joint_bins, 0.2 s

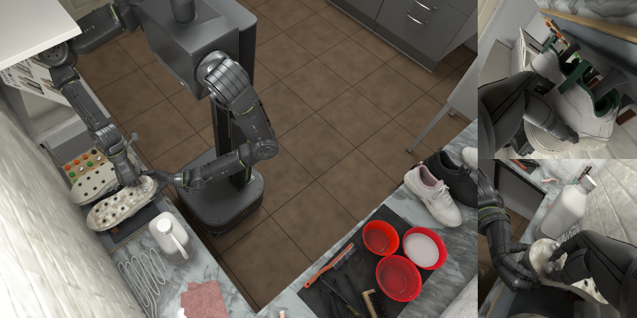R joints 82 14 -120 99 62 -26 27, 398 81 185, -7 -2 -100, 26 97 -3, 4, tips 6 27 105, 19 49 106, 5 38 58, -9 35 52, -19 35 47. L joints -20 19 -26 88 -10 32 -77, 389 93 124, 100 0 7, 0 100 0, 66, tips 13 7 104, 17 -69 106, 3 -73 105, -11 -75 102, -23 -72 92. Torso joints 863. Base. Camera 463 710 1271, -32 -37 -87, -76 65 0

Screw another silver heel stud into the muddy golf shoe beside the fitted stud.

128 128 128 128 128 128 128 0 130 129 127 127 127 128 128 128 128 128 128 128 128 128 128 128 128 128 128 128 128 128 161 128 128 128 128 128 128 128 128 128 128 128 128 128 128 128 128 128 128 128
